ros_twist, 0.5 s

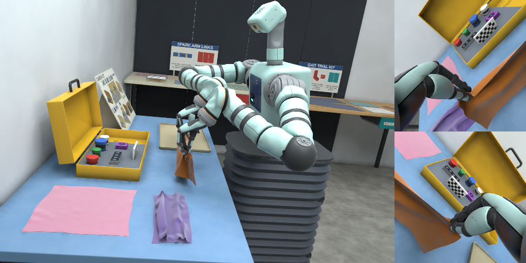R 384 113 135, 0 -1 -100, 100 1 0, 0, tips 14 32 105, 19 41 105, 4 40 105. L 383 299 132, 0 -1 -100, -100 -1 0, 0, tips 11 -32 106, 21 -40 105, 1 -42 107. Base. Camera 453 1308 488, -9 -96 -28, -99 7 11

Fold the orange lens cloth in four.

right_twist: {linear: {x: 0.002, y: 0.000, z: 0.004}, angular: {x: 0.00, y: 0.00, z: 0.00}}
right_gripper: {position: 0.000}
right_thumb: {thumb_x: 0.000, thumb_y: 0.000, thumb_z: 0.000}
right_index: {index_x: 0.000, index_y: 0.000, index_z: 0.000}
right_middle: {middle_x: 0.000, middle_y: 0.000, middle_z: 0.000}
left_twist: {linear: {x: 0.000, y: 0.000, z: 0.004}, angular: {x: 0.00, y: 0.00, z: 0.00}}
left_gripper: {position: 0.000}
left_thumb: {thumb_x: 0.000, thumb_y: 0.000, thumb_z: 0.000}
left_index: {index_x: 0.000, index_y: 0.000, index_z: 0.000}
left_middle: {middle_x: 0.000, middle_y: 0.000, middle_z: 0.000}
cmd_vel: {linear: {x: 0.000, y: 0.000}, angular: {z: 0.000}}
